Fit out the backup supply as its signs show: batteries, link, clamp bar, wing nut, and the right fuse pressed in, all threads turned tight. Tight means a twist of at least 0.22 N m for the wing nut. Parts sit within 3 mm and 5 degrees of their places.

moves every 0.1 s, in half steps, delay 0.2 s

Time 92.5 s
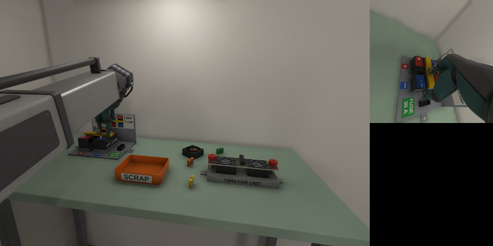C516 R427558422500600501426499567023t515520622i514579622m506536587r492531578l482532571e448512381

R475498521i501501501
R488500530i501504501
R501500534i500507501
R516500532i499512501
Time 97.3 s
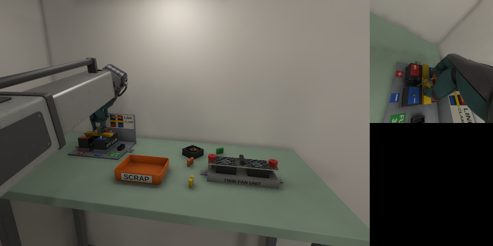C516 R419558429500600501421500561017t515525622i515578623m506536587r492531578l482532571e443513390

Ri500502500m500500501
Ri500494500
R502500499t500502500i500493500r500500499
Ri500493500
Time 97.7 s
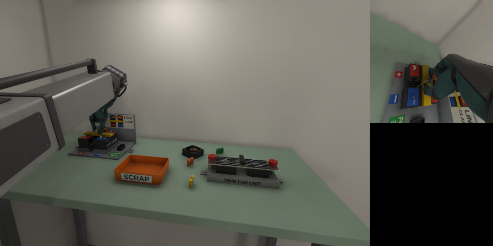C516 R419558430500600501421500561014t515528622i515577623m506536587r491531579l482532570e442513391

Ri500493499
Rt501517494i502479496m500499497r501499497l501499498
Rt499500500i500498500m500500499r500500499l500500501
R503498501500514500500t500504499i500497500r500500499l501500500
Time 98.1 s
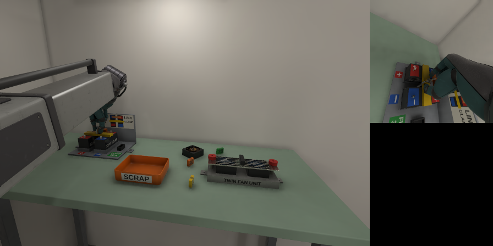C516 R419559430500600501421500561008t515529622i515568623m506536587r491531578l482533570e442513391

R503498501500530500500t501510496i501491497m500499496r500499496l501500497
R502500499500536500500t500497501i500503500m500500501r500500501l500500501
R502500499500538500500r500500501
R503500501500550500500t500494502i499506501l500501502
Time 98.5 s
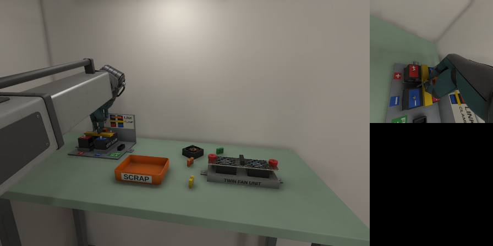C516 R419558430500600500428500569000t515534621i516561622m506536585r491531577l482532569e441513388

R503500501500564500500t501496502i499504501l501501501
R502500499500572500500t501497501
R502500499500574500500
R503498501502574499500t501500500
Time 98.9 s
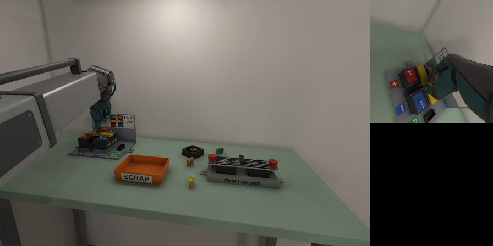C516 R419559430500600500458500591007t514529622i516566623m506536587r491531578l482532570e434513381

R503498501502574499500
R503500501500576500500t501501500i499499500
R503500501500574500500t502502499
R501500502499574498500
